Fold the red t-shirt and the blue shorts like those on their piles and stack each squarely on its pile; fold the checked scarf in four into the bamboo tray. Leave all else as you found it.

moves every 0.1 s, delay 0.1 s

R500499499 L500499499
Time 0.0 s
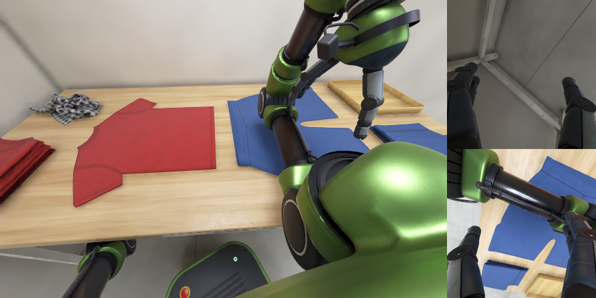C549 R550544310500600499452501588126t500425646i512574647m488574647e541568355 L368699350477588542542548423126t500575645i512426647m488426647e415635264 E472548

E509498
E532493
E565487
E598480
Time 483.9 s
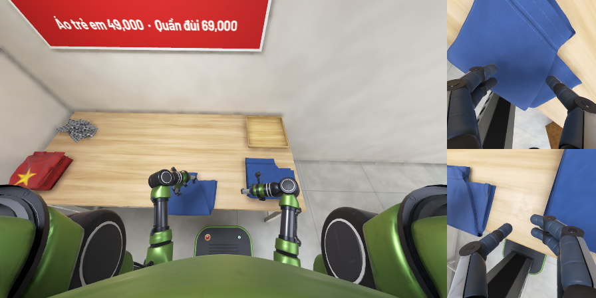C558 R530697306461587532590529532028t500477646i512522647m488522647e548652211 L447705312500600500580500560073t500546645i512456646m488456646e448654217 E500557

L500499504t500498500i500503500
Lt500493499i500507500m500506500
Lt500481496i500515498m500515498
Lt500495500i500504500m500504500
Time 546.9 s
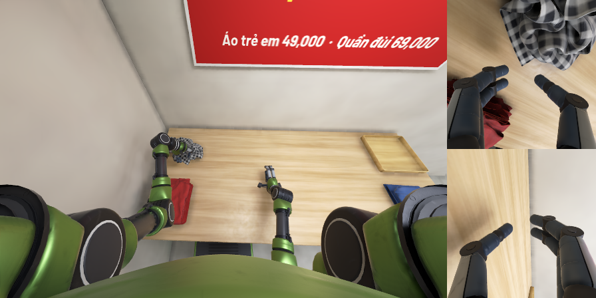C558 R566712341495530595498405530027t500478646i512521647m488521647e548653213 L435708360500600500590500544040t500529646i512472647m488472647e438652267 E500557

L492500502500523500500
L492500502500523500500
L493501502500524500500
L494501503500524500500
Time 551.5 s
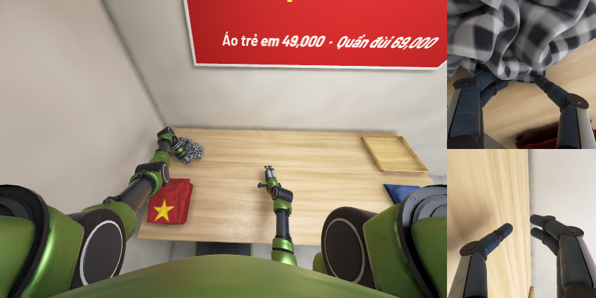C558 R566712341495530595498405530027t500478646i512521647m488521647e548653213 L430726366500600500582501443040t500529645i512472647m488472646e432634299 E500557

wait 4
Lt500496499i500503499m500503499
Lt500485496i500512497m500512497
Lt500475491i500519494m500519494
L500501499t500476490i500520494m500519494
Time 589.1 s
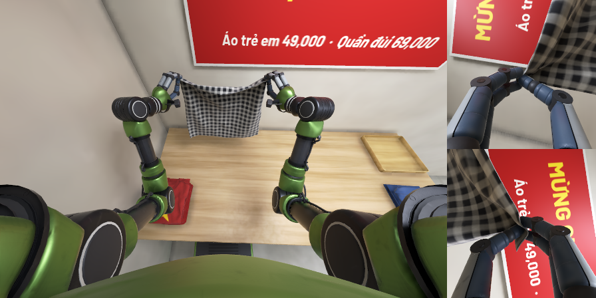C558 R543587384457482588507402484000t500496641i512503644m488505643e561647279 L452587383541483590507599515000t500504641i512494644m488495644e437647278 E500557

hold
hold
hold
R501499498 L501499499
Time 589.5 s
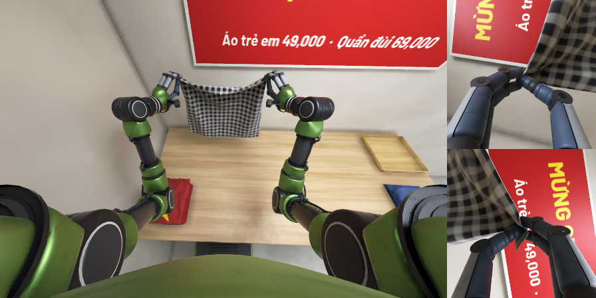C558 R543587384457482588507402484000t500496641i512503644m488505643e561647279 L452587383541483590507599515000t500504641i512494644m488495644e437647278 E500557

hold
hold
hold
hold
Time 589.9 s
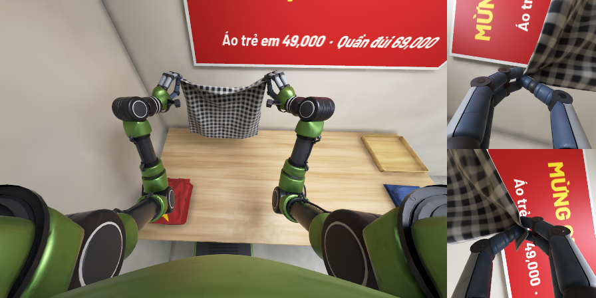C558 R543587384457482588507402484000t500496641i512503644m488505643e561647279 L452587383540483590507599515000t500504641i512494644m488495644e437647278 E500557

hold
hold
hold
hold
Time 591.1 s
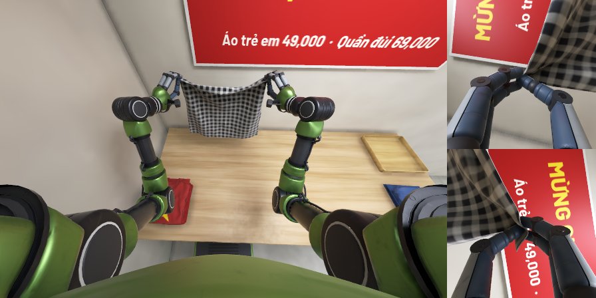C558 R543587384457482588507402484000t500496641i512503644m488505643e561648279 L452587383541483590507599515000t500504641i512494644m488495644e437647278 E500557

hold
hold
hold
hold
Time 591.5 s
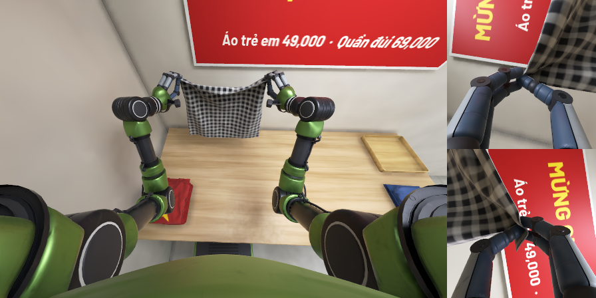C558 R543587384457482588507402484000t500496641i512503644m488505643e561648279 L452587383541483590507599515000t500504641i512494644m488495644e437647278 E500557

hold
hold
hold
hold
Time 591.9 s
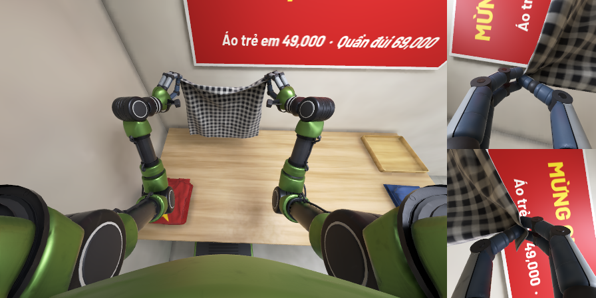C558 R543587384457482588507402484000t500496641i512503644m488505643e561648279 L452587383541483590507599515000t500504641i512494644m488495644e437647278 E500557

hold
hold
hold
hold
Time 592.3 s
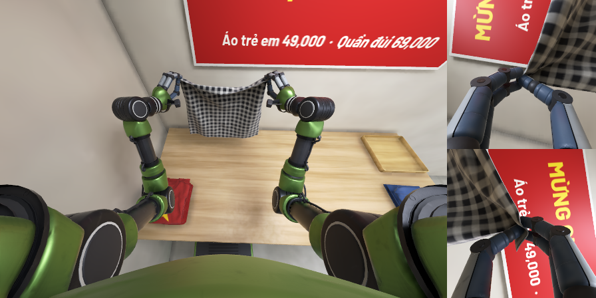C558 R543587384457482588507402484000t500496641i512503644m488505643e561648279 L452587383541483590507599515000t500504641i512494644m488495644e437647278 E500557

hold
hold
hold
hold
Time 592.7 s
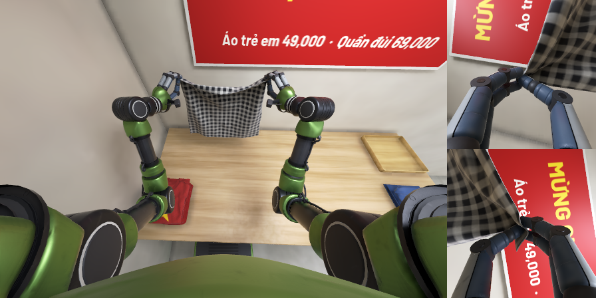C558 R543587384457482588507402484000t500496641i512503644m488505643e561648279 L452587383541483590507599515000t500504641i512494644m488495644e437647278 E500557

hold
hold
hold
hold
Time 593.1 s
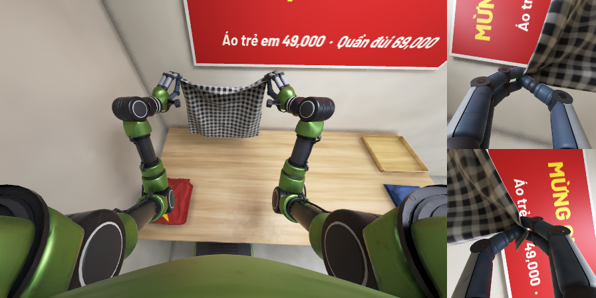C558 R543587384457482588507402484000t500496641i512503644m488505643e561648279 L452587383541483590507599515000t500504641i512494644m488495644e437647278 E500557

hold
hold
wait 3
B499498500
B497494500
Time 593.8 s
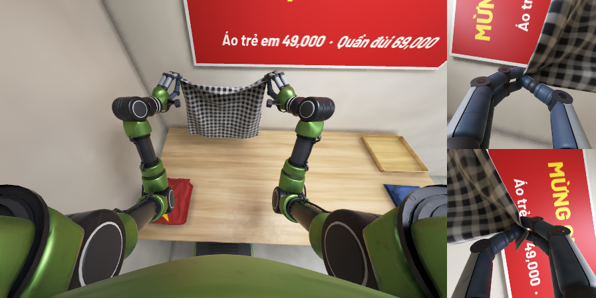C558 R543587384457482588507402484000t500496641i512503644m488505643e561648279 L453587383540483590507599515000t500504641i512494644m488495644e437647278 E500557

B495487500
L503498497 B492479500
B489472500
B486466500
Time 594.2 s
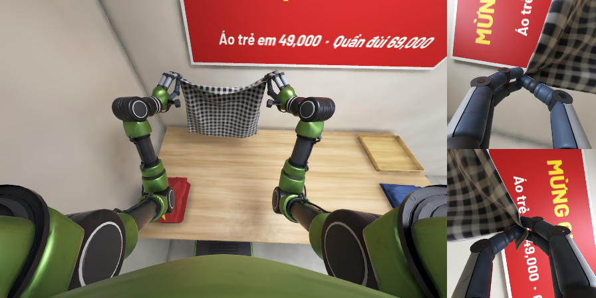C558 R544587383457483589507402484000t500496641i512503644m488505643e561647279 L453588382541483590508599515000t500504641i512494644m488495644e438647278 E500557

B483460499
B481454499
B479449500
B477445500
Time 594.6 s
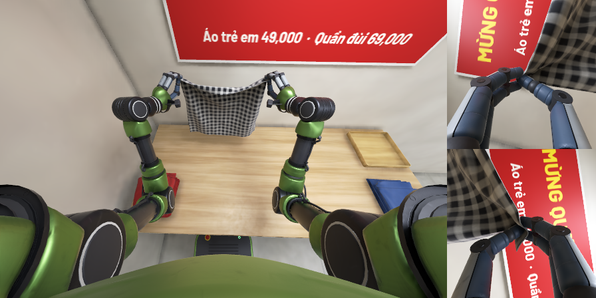C558 R543587383457482589507402484000t500496641i512503644m488505643e559648280 L453587382541483590508599515000t500504641i512494644m488495644e435647278 E500557

B476441499
B475438499
B474436500
B473435500
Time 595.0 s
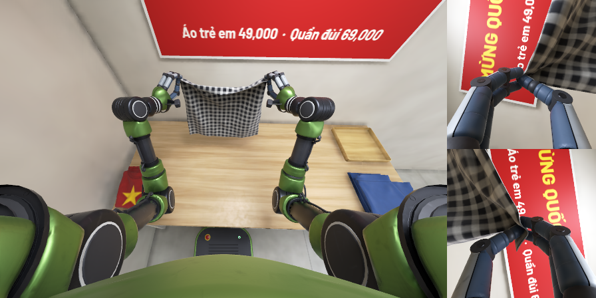C558 R543587383457482589507402484000t500496641i512503644m488505643e558648280 L453587383541483590508599515000t500504641i512494644m488495644e434647279 E500557

B473434500
B473434499
B473435499
B474437499
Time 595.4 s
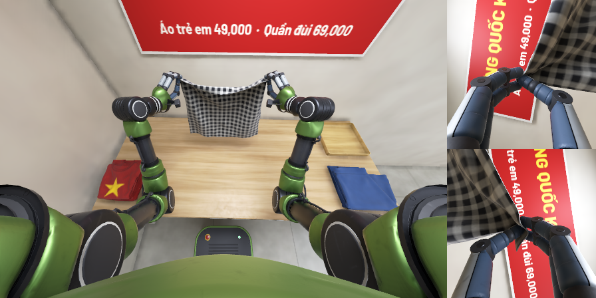C558 R543587384457482588507402484000t500496641i512503644m488505643e557648280 L453587383541483590507599515000t500504641i512494644m488495644e434647279 E500557

B475439500
B476442500
B478446500
B480451499
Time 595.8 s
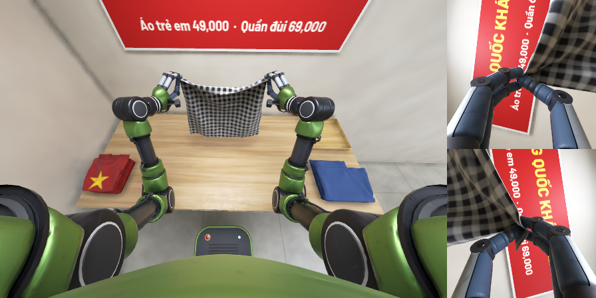C558 R543587384457482588508402484000t500496641i512503644m488505643e557648280 L452587383540483590507599515000t500504641i512494644m488495644e434647279 E500557

B482456499
B484462500
B487468500
B489474500
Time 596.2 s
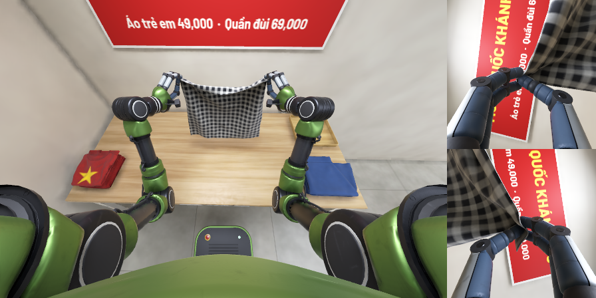C558 R543587384457482588508402484000t500496641i512503644m488505643e558647280 L452587383540483590507599515000t500504641i512494644m488495644e435647279 E500557

B492481500
B495489500
hold
hold
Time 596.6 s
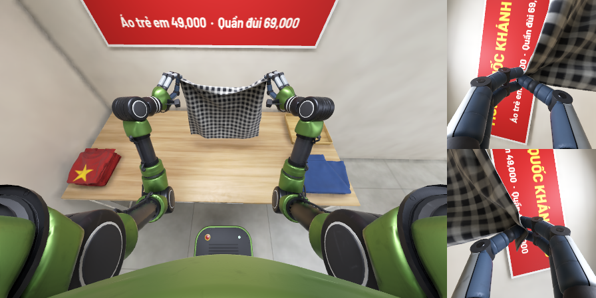C558 R542587384457482588508402484000t500496641i512503644m488505643e559648280 L452587383540483590507599515000t500504641i512494644m488495644e436647278 E500557

hold
hold
hold
hold
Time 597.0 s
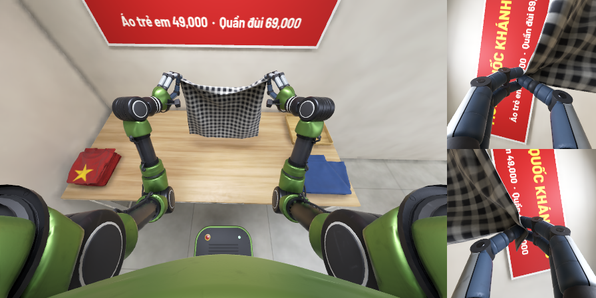C558 R543587384457483588507402484000t500496641i512503644m488505643e561647279 L453587383540483590508599515000t500504641i512494644m488495644e438647277 E500557

hold
hold
hold
hold
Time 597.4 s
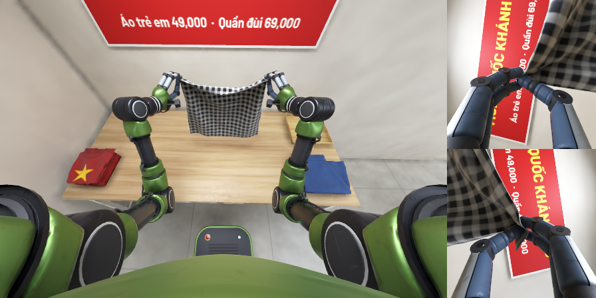C558 R543587384457482588507402484000t500496641i512503644m488505643e561648279 L453587383540483590507599515000t500504641i512494644m488495644e437647278 E500557

hold
hold
hold
hold
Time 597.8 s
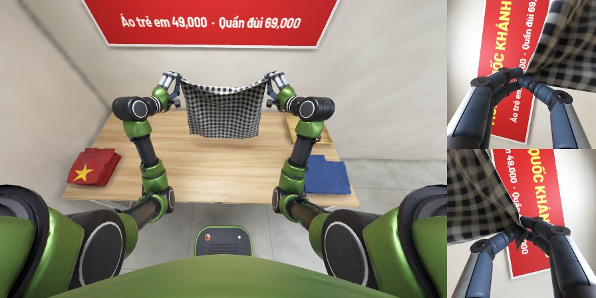C558 R543587384457482588507402484000t500496641i512503644m488505643e561647279 L453587383541483590507599515000t500504641i512494644m488495644e438647278 E500557

hold
hold
hold
R500502496 L500502496
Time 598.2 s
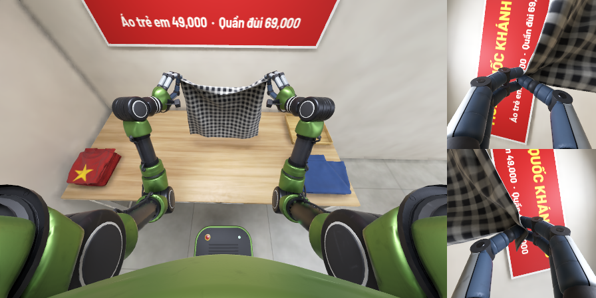C558 R543587384457482588507402484000t500496641i512503644m488505643e561648279 L453587383540483590507599515000t500504641i512494644m488495644e438647278 E500557

R501506493 L500505492
R501511488499499500500 L499511487499501500500
R501515483499499499500 L499515483499501501500
R502519479499499499500 L498520479499501501500
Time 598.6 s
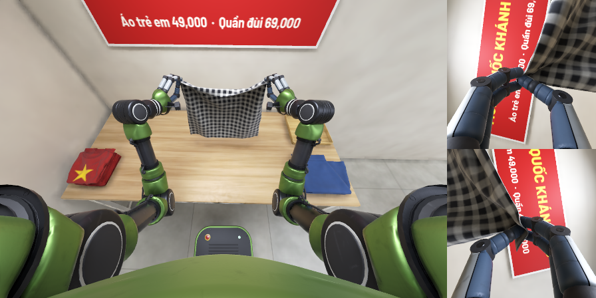C558 R543590382456483588507401485000t500496641i512504644m488505643e561648277 L452589380541484590508599515000t500504641i512494644m488495644e438648275 E500557

R502523477499499499500 L498523476499501501500
R502525475498498499500 L498525474499501501500
R502526474 L498526473498501501500
R502526474498498499500 L499526473498502501500
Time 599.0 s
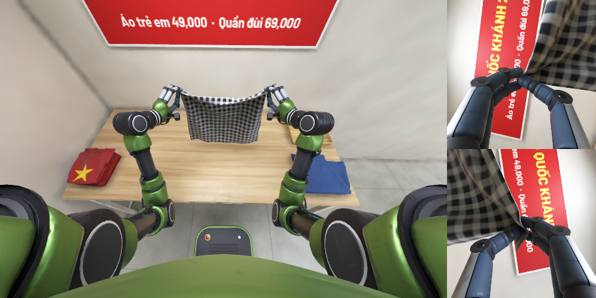C558 R544597375455485588506401486000t500496641i512504644m488505643e560652268 L452597373542485590507599513000t500504641i512494644m488495644e439652267 E500557

R502526474 L499526474
R502526475498498499500 L499526474499502501500
R502526475 L498526474499501501500
R502524476498498499500 L498525475499501501500
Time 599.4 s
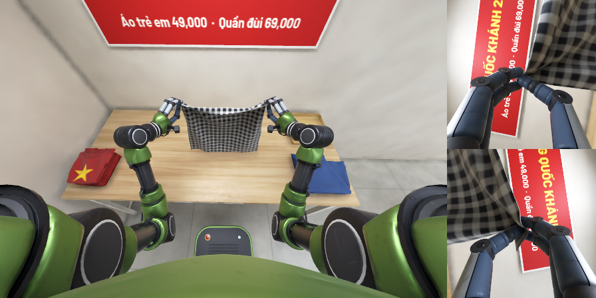C558 R544606367453487587506401488000t500496641i512504644m488505643e559655257 L452606366544487589506599511000t500504641i512494644m488495644e440655255 E500557

R502522478 L499522477499501501500
R502517482 L499518482499501501500
R501513487499499500500 L499513486
R500508492 L499508492
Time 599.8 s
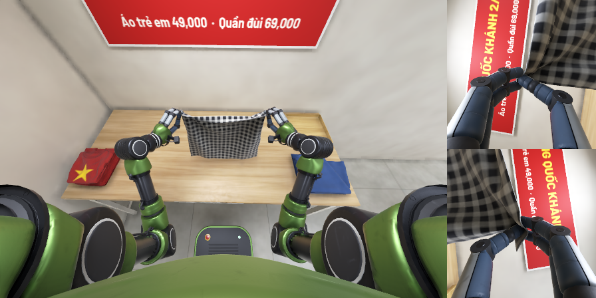C558 R545613361452489587505401490000t500496641i512504644m488505643e557656247 L451613359545489589505599510000t500504641i512494644m488495644e443656245 E500557

hold
hold
L500500498
hold
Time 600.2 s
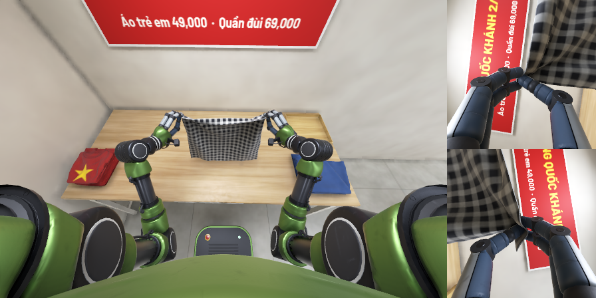C558 R545614360451489587505401491000t500496641i512504644m488505643e556657244 L451614358545489589505599510000t500504641i512494644m488495644e443657242 E500557

hold
hold
hold
hold
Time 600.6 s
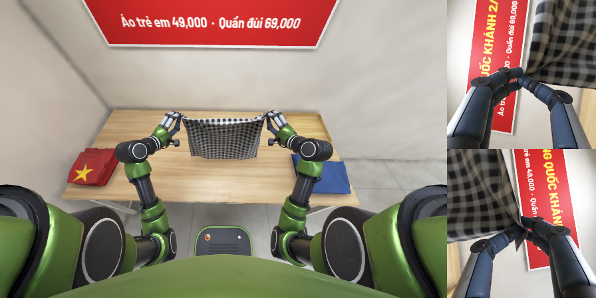C558 R545614359451489587505401491000t500496641i512504644m488505643e556657245 L451614358545489589505599510000t500504641i512494644m488495644e443657242 E500557

hold
hold
hold
hold
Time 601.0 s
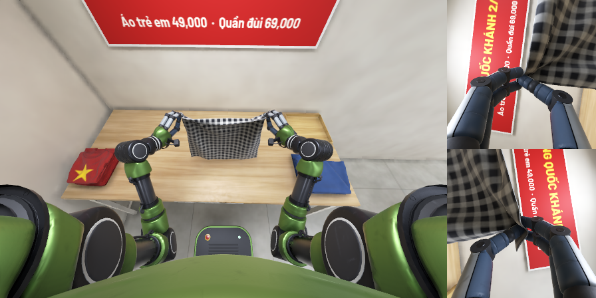C558 R545614359451489587505401491000t500496641i512504644m488505643e556656244 L451614358545489589505599510000t500504641i512494644m488495644e443657242 E500557

hold
hold
hold
hold
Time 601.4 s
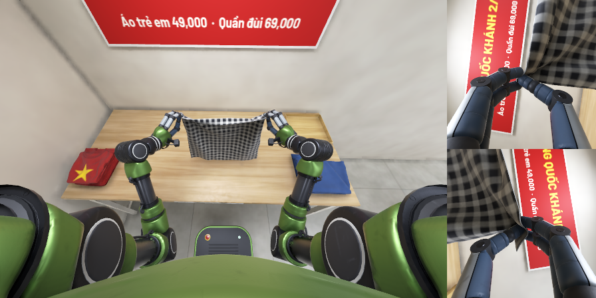C558 R545614360451489587505401491000t500496641i512504644m488505643e556657245 L451614358545489589505599510000t500504641i512494644m488495644e443657242 E500557

hold
hold
hold
hold
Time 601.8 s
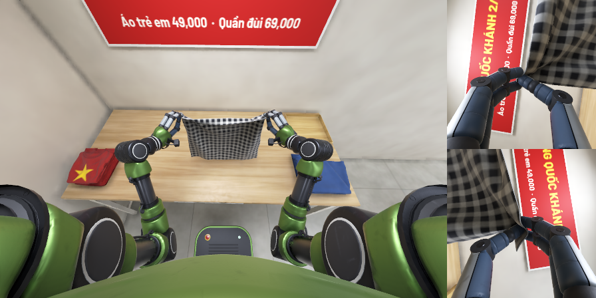C558 R545614360451489587505401491000t500496641i512504644m488505643e556656245 L451614358545489589505599510000t500504641i512494644m488495644e443657242 E500557

hold
hold
R500503502 L500503502499500500500
R500507505499500499500 L500507505
R500513511 L500513511498500501500
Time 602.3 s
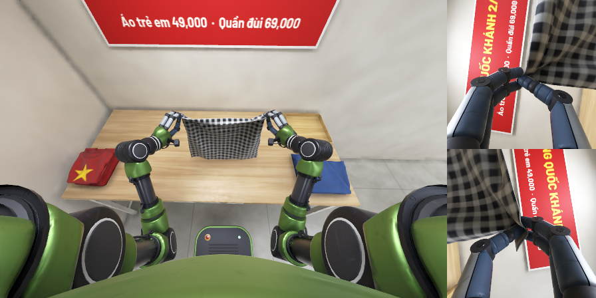C558 R545615360451489587505401491000t500496641i512504644m488505643e556657245 L451615358545490589505599509000t500504641i512494644m488495644e443657242 E500557

R500517516498501498500 L500518516498500501500
R500520522497501498500 L500520522497500502500
R500520527497501498500 L499521527497500502500
R500519532496501498500 L499518532497499502500
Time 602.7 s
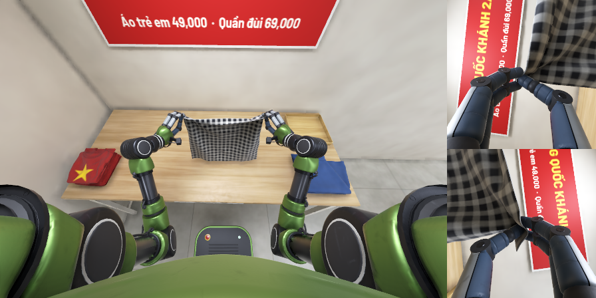C558 R545620366452492587504400493000t500496641i512504644m488505643e556656246 L451620364545492589503600507000t500504641i512494644m488495644e443656244 E500557

R500516536496502498500 L500517535496499502500
R499514538497502498500 L500514538496498502500
R499513539497502498500 L500513539
R500513538497502498500 L499512539497498502500
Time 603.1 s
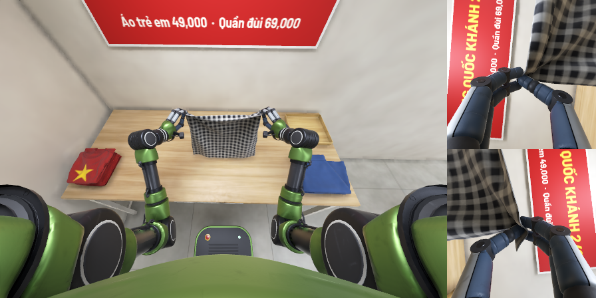C558 R545626377453496588501400497000t500497641i512504644m488505643e558655254 L451626375544497590501600503000t500504641i512494644m488495644e441656252 E500557

R500513538497502498500 L500513538497498501500
R500513537497502498500 L500514537497498502500
R500515537497502498500m500483492 L500515537497498502500
R499516537497501499500 L500516537497499502500
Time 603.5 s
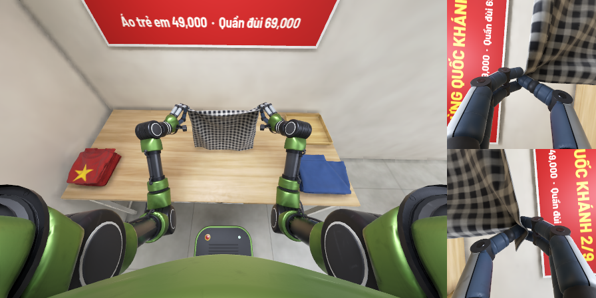C558 R545631390455500589499400500000t500497641i512504644m488505643e559653263 L451631388543500590500600500000t500504641i512494644m488495644e440654261 E500557

R499517537497501499500m500483491 L500517537497499501500
R500518536497501499500t500520487 L499519536496499501500
R500519535497501498500 L499520535
R500521533496501498500 L500521533497499502500
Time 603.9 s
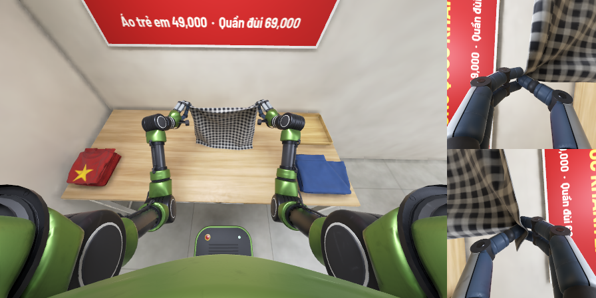C558 R544637402455504589498400503000t500497641i512504644m488505643e559650272 L450637400542504591499600496000t500504641i512494644m488495644e439651270 E500557

R499522532496501498500 L500522531497499502500
R499525530496502498500 L500525529496498502500
R500526527496502498500 L500526527495498502500
R500527523496502498500 L500527523495498502500
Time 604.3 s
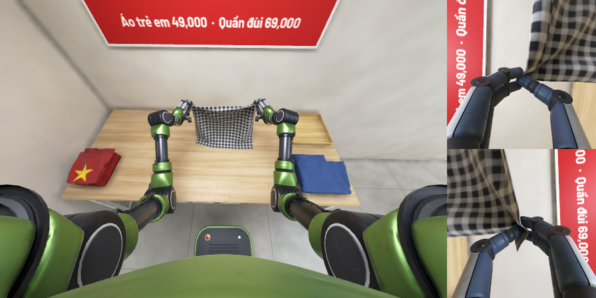C558 R544645412457508590496400508000t500497641i512504644m488505643e559647280 L450644410541508591497600492000t500504641i512494644m488495644e439647278 E500557

R500526520496501498500 L500526520496499502500
R500522515497501498500 L500522514497499502500
R500516510 L500516510
R500509505498501499500 L500509505498499501500
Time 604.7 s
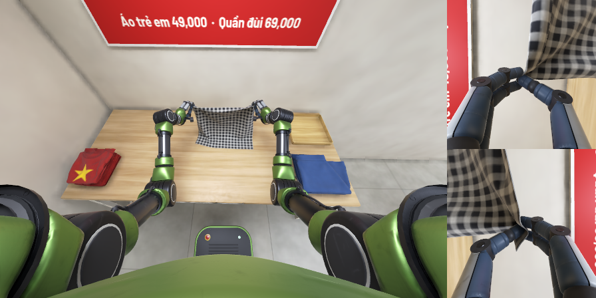C558 R544653419458513590494401511000t500497641i512504644m488505643e559644285 L450653417539513591495599488000t500504641i512494644m488495644e439645283 E500557

R500504502 L500504502
L500501500
hold
hold
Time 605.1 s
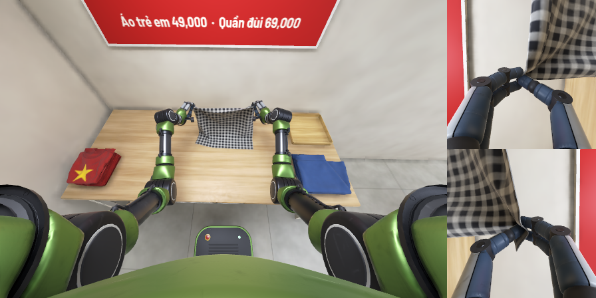C558 R544655420459514590494401513000t500497641i512504644m488505643e559643287 L450655418538514591495599487000t500503641i512494644m488495644e439644284 E500557

hold
hold
hold
hold
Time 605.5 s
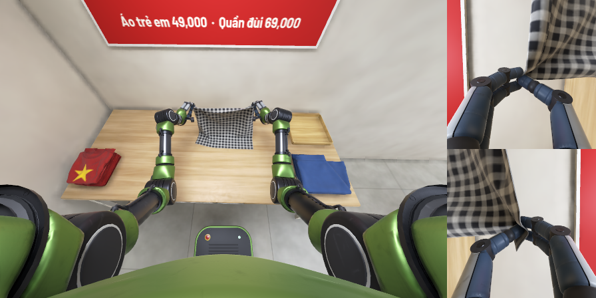C558 R544655420459515590494401513000t500497641i512504644m488505643e559643287 L450655418538514591495599487000t500503641i512494644m488495644e439644285 E500557

hold
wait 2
R500499499
R499500503 L499502502
R499502508499500499500 L498505506499500501500
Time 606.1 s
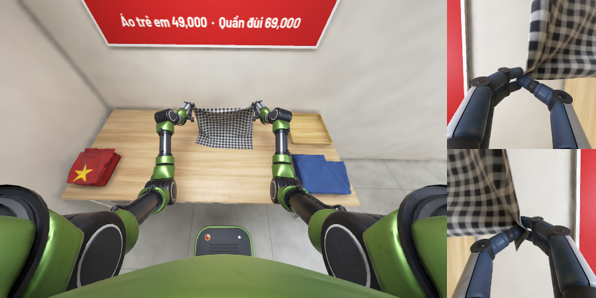C558 R544655420459515590494401513000t500497641i512504644m488505643e559643287 L450655418538514591495599487000t500503641i512494644m488495644e439644285 E500557

R498504515498501499500 L496510512498499501500
R498507522497502499500 L495515517497498501500
R497510529496502499500 L495519523496497502500
R496513533495502498500 L494521527496497502500
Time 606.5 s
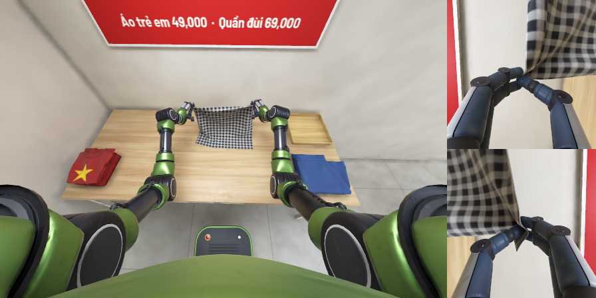C558 R543657426460517590493401515000t500497641i512504644m488505643e559641291 L449659423537517591494599484000t500503641i512494644m488495644e439642288 E500557

R496514535495503498500 L495523529495497502500
R496515534495503498500 L495524529494497502500
R496515532495503498500 L496522527495497502500
R497514528495503498500i500483490 L496519524495498502500
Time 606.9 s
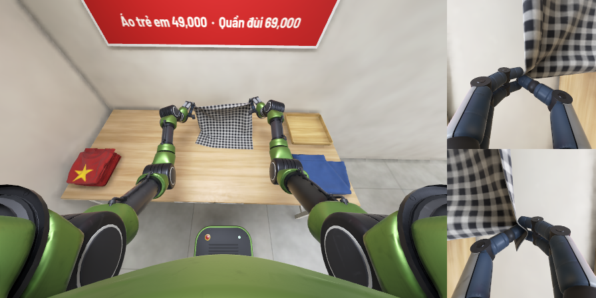C558 R542662437462522590492402521000t500497641i512504644m488504643e558632302 L447666432534522591493597479000t500503641i512494644m488495644e438635297 E500557

R497512521496502498500 L497515519496498502500
R498508515 L497510514
R499505508498501499500
L499501503
